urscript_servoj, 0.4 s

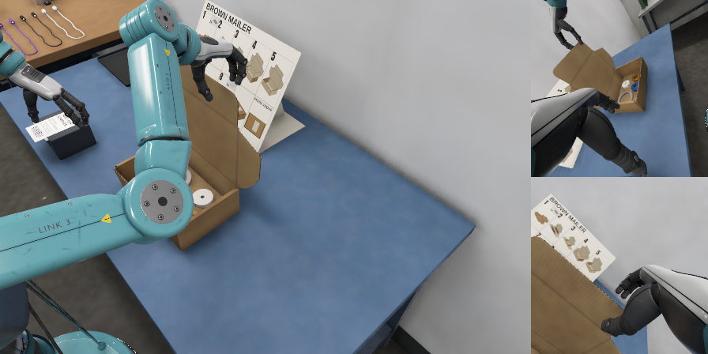R joints 75 12 -50 85 24 -92 47, 625 -71 1127, 17 0 -99, 99 0 17, 53, tips 15 13 125, 21 81 125, 4 81 125. L joints 67 81 -77 132 76 -45 2, 371 245 989, 0 -1 -100, -64 77 -1, 96, tips 16 12 123, 21 -104 125, 4 -106 125. Torso joints 356. Base. Camera 219 -633 1597, 47 49 -73, 73 -68 0
servoj([1.3009, 0.2031, -0.8654, 1.4859, 0.4257, -1.6037, 0.8123]) # right
rq_move(114) # right
set_thumb([0.015, 0.013, 0.125]) # right
set_index([0.021, 0.081, 0.125]) # right
set_middle([0.004, 0.081, 0.125]) # right
servoj([1.1761, 1.4147, -1.3424, 2.3038, 1.3344, -0.7803, 0.0272]) # left
rq_move(0) # left
set_thumb([0.016, 0.012, 0.123]) # left
set_index([0.021, -0.104, 0.125]) # left
set_middle([0.004, -0.106, 0.125]) # left
set_torso([0.356])
set_base([0.000, 0.000, 0.0000])

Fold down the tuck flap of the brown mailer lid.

servoj([1.2712, 0.2127, -0.8731, 1.5004, 0.4099, -1.5859, 0.8222]) # right
rq_move(116) # right
set_thumb([0.015, 0.014, 0.125]) # right
set_index([0.021, 0.080, 0.125]) # right
set_middle([0.004, 0.080, 0.125]) # right
set_index([0.021, -0.106, 0.124]) # left
set_middle([0.004, -0.105, 0.125]) # left
set_base([0.000, 0.000, -0.0001])
